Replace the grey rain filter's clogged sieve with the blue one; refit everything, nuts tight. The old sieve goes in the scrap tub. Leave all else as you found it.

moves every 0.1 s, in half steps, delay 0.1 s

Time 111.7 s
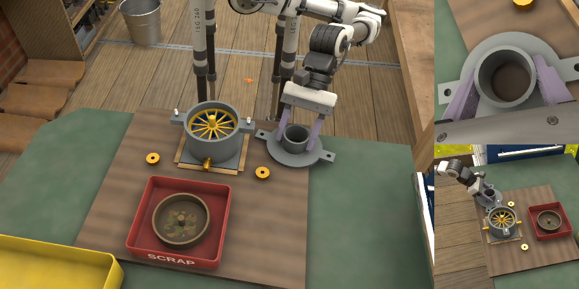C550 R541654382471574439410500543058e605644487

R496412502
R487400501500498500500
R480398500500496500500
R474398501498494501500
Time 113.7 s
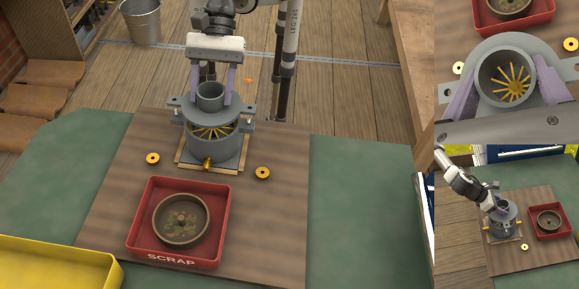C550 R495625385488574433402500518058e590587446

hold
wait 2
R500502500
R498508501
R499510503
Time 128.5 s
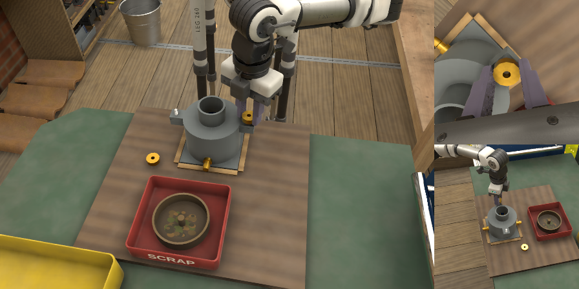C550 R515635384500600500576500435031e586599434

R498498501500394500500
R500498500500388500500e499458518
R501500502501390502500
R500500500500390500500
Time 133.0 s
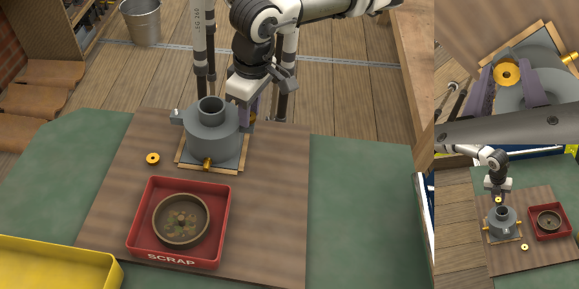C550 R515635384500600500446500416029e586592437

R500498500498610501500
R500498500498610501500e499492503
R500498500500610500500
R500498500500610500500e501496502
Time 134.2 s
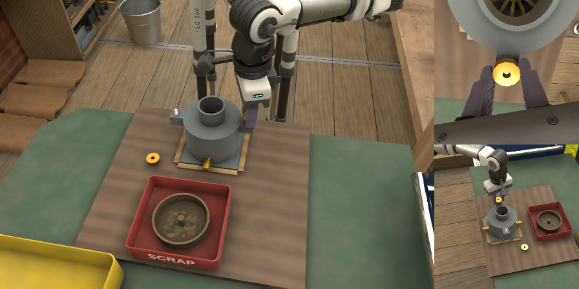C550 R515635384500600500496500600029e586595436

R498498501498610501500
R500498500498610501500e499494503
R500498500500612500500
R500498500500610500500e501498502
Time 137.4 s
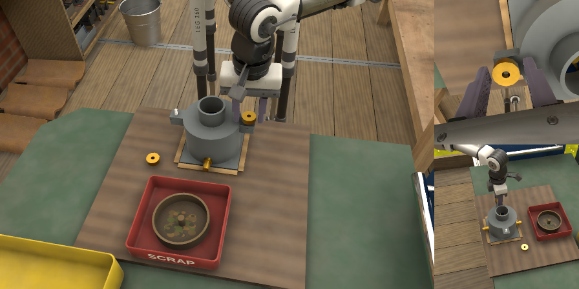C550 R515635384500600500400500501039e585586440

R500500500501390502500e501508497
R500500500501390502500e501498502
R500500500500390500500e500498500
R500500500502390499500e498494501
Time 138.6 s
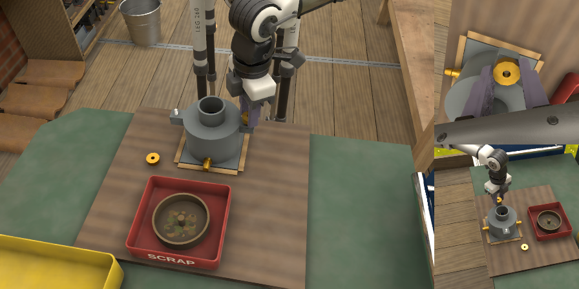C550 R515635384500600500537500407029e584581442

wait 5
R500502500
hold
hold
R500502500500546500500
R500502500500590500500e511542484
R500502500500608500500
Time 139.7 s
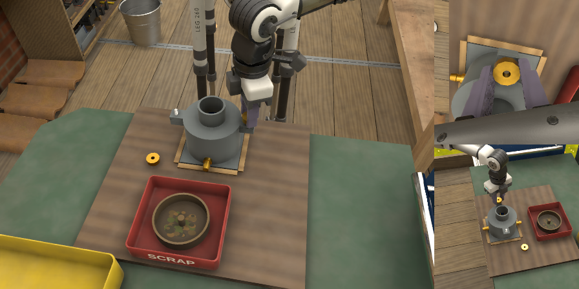C550 R515635384500600500516500401029e584582441

R500502500500610500500
R500502500500612500500
R500502500500612500500
R500502500500610500500e503524492
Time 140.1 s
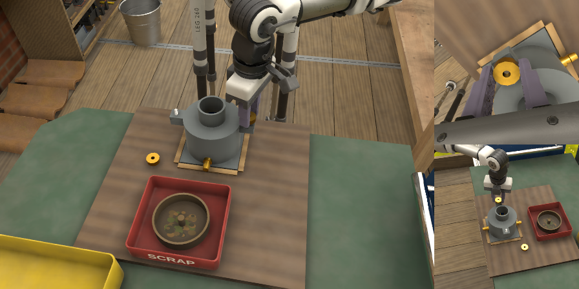C550 R515635384500600500439500421029e586591438

R500502500500610500500e501510497
R500502500500610500500e501508497
R500502500500610500500e501498502
R500502500500610500500
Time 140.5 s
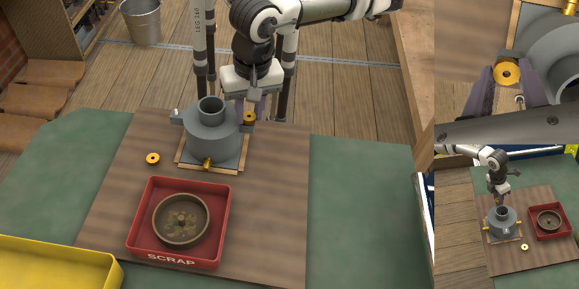C550 R515635384500600500401500489029e586595436

R500502500500612500500e501498502
R500502500500612500500e500500500
R500504500498610501500e502506499
R500504500498610501500e501500502
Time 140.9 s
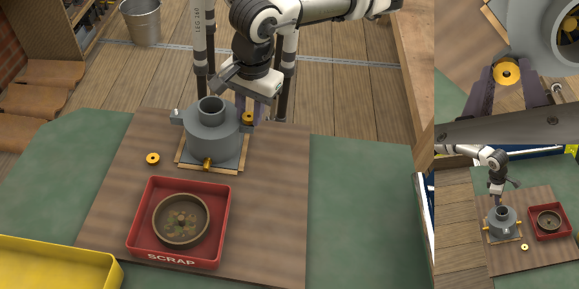C550 R515635384500600500424500565029e586594436

R500504500500610500500
R500504500500610500500e498496501
R500504500500610500500
R500504500500610500500e501496502
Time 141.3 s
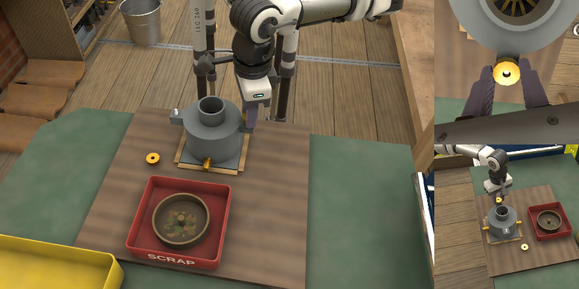C550 R515635384500600500494500600029e586595436

R500504500500612500500e501496502
R500504500498612501500e500502500
R500504500498610501500e502498504
R500504500498610501500
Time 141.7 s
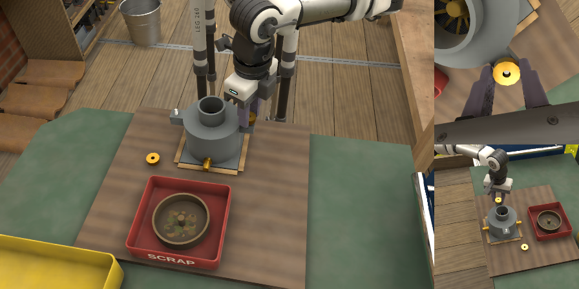C550 R515635384500600500569500572029e586595436

R500504500500610500500e501496502
R500504500500610500500e500500500
R500504500500610500500e501508497
R500504500500612500500e500502500
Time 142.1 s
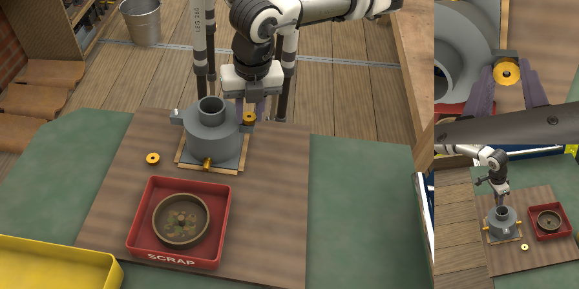C550 R515635384500600500599500511029e586594436

R500504500500606500510
R500504500500580500500
R500502500500544500500
R500502500500480500500
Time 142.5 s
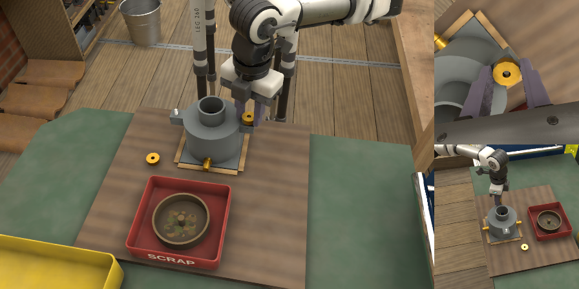C550 R515635384500600501579500439038e586597435

R500500500498422501500e499468513
R500500500500396500500
R500498500500390500500
R500500500500390500500
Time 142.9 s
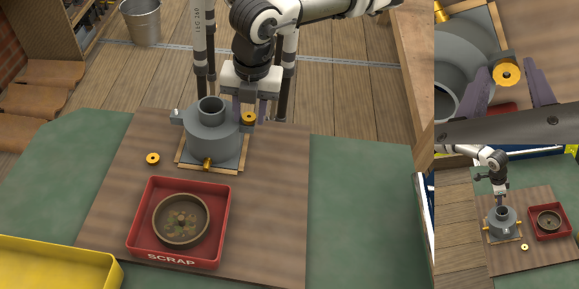C550 R515636384500600500599500488039e586592437

R500500500500390500500
R500500500500390500500e499484507
R500500500501388502500
R500500500501388502500e502504499
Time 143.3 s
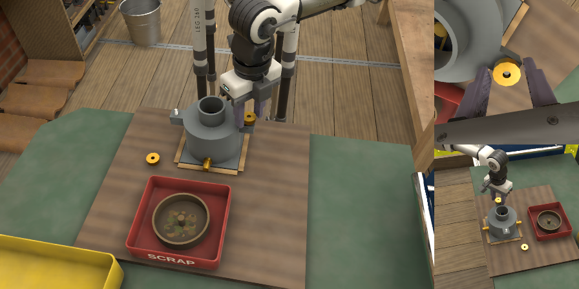C550 R515635384500600500583500556039e585586440

R500498500500390500500e500500500
R500500500500390500500e500510496
R500500500500390500500
R500500500500390500500e500498500
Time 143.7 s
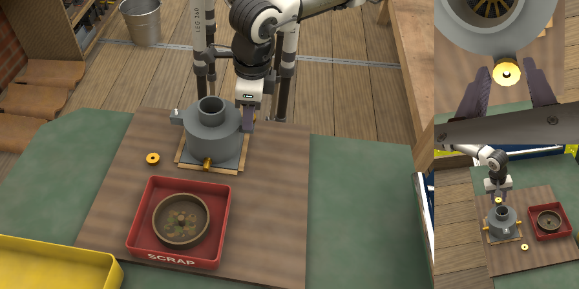C550 R515635384500600500506500600039e585586440

R500500500500390500500e500500500
R500502500500390500500e501506497
R500500500500390500500e500500500
R500500500500390500500e502504499
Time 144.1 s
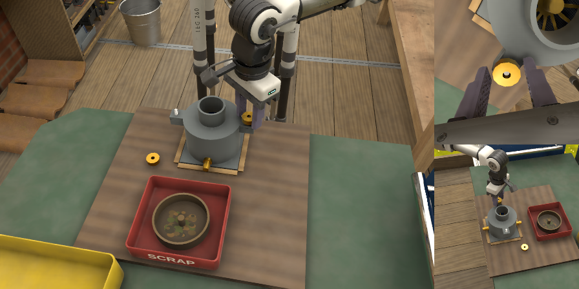C550 R515636384500600500432500573039e585586440

R500500500500388500500e500500500
R500500500500388500500e502504499
R500500500500390500500e500500500
R500500500501390502500e502504499
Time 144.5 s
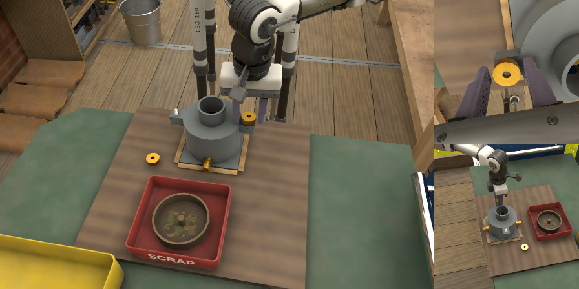C550 R515635384500600500400500500039e585586440

R500500500501390502500e500500500
R500500500500390500500e499494503
R500500500500390500500e498498501
R500500500500390500500e498496501
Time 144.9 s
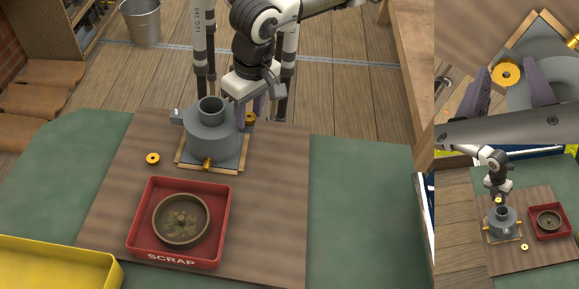C550 R515635384500600500431500428039e585586440

R500500500500388500500e501504497
R500500500500388500500
R500500500500394500479
R502500499500420500500
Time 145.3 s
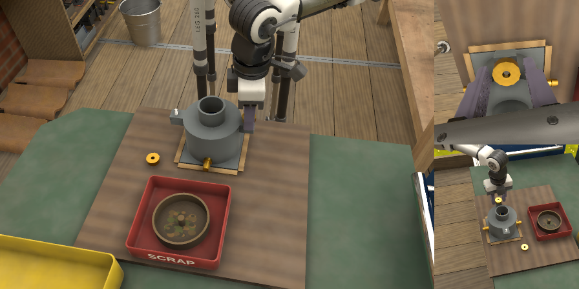C550 R515636384500600499505499400039e585585440

R500500500501450502500
R500500500501476502500
R500500500500492500500
hold
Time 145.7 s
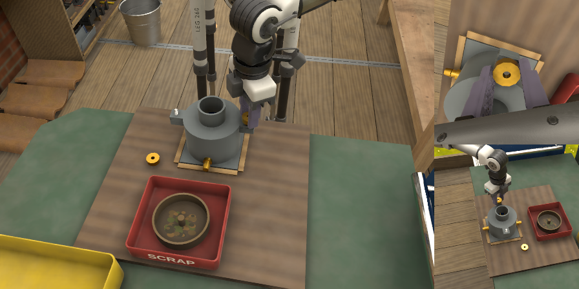C550 R515635384500600500537500407029e584580442

hold
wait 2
R500500500500542500500e504524489
R500500500500582500500
R500500500500600500500
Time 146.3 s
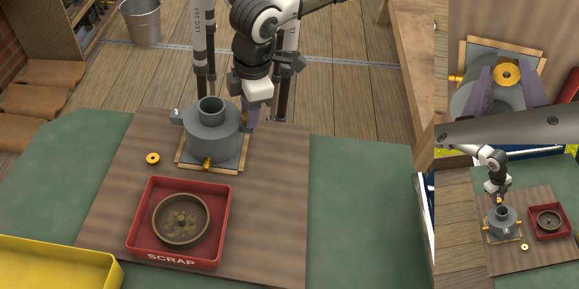C550 R515635384500600500518500402029e584581442

R500500500500602500500
R500500500500602500500
R500500500500602500500e506542484
R500500500500602500500
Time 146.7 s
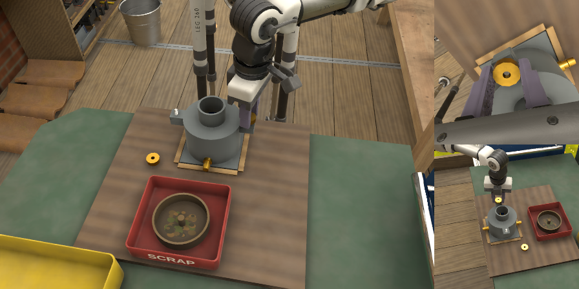C550 R515636384500600500446500416029e586589439

R500500500500600500500
R500500500500600500500e499502498
R500500500498602501500
R500500500498602501500e502496504
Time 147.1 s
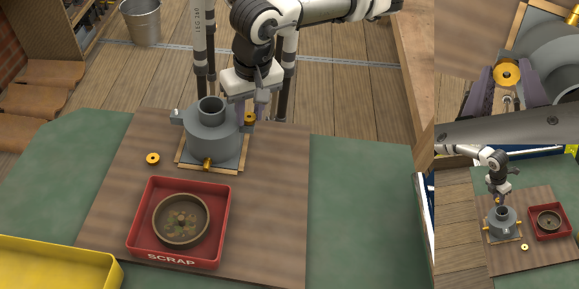C550 R515636384500600500406500465029e586595436

R500500500500598500500e499492503
R500500500500572500500
R500500500500544500500
R500500500500530500500
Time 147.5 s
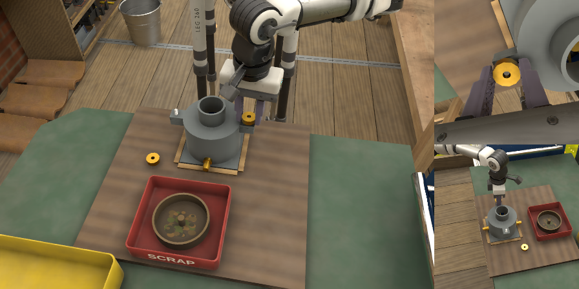C550 R515636384500600500406500534029e586595436

R500500500498528501500
R500500500498528501500e500490504
R500500500500528500500e500476509
R500500500500528500500
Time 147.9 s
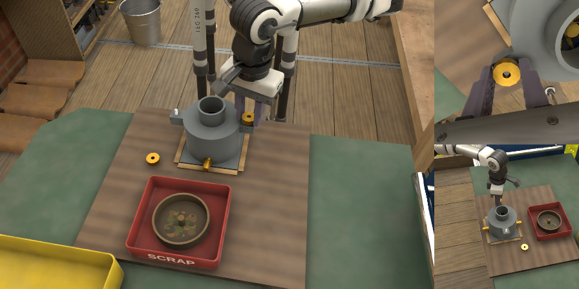C550 R515636384500600500415500553029e586595436

R500500500500528500500
R500500500500528500500
R500500500500528500500
R500500500500528500500
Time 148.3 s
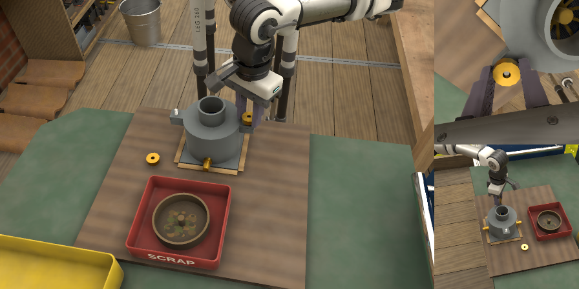C550 R515636384500600500426500567029e586594436

R500500500500530500500
R500500500500530500500
R500500500500498500500
hold
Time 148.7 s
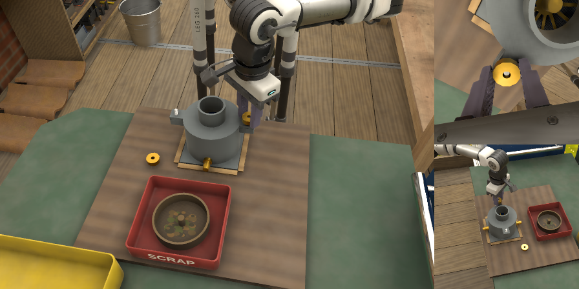C550 R515636384500600500442500581029e586596436

hold
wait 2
R500500500500506500500
R500500500500512500514
R500500500500512500500
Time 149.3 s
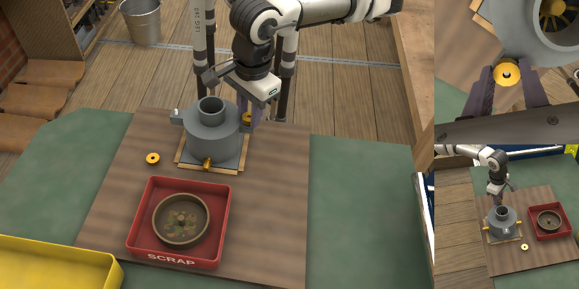C550 R515636384500600500438500578029e586596436

hold
hold
hold
hold
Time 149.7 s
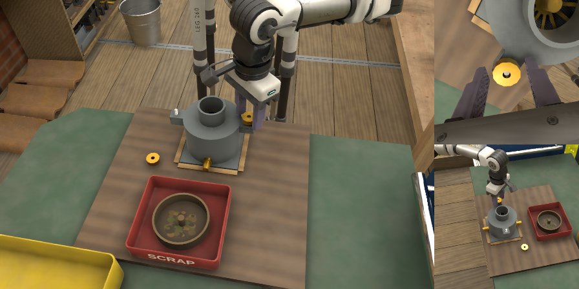C550 R515636384500600500442500581043e586596436

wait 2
R500482500
R497462499500498500500
R481442497500490500500
R457436493500482500500
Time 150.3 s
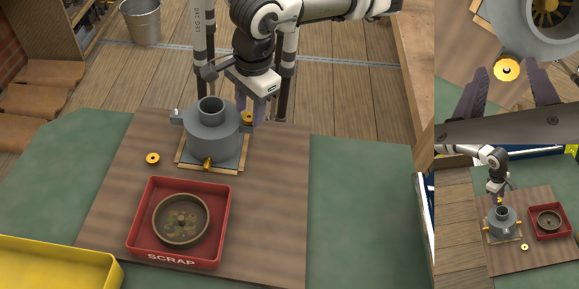C550 R515632384500600500441500581043e585594436

R427452488500478500500
R406478485500474500500
R394502483500474500500
R392518482500474500500
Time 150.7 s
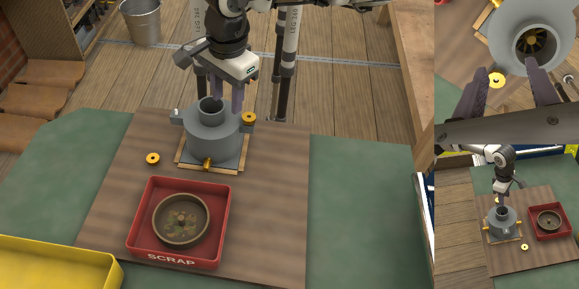C550 R501622382500600500429500571043e574586429

R396534483500474500500
R401544483500474500500
R406556485498474501500
R413566486498474501500
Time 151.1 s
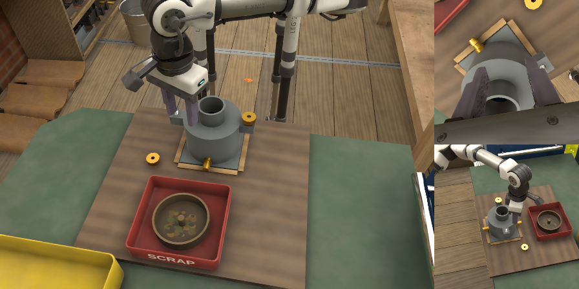C550 R479628378500600501417500556043e558584418

R432578489500474500500
R448584492500478500500
R472572495498484501500
R490550498498492501500
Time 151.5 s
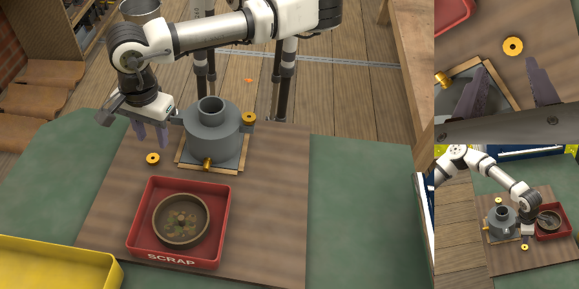C550 R464642376501600501409500541043e545588411

R500526500
hold
hold
hold
